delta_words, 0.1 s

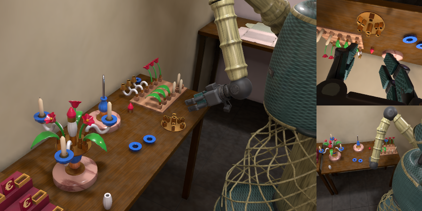R 214 720 1201, -61 62 49, -62 0 -78, 59. Base. Camera 885, 4 53 85, 100 -8 0

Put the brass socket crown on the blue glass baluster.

R right 13 down 33 away 18 ccw 4 B500500500
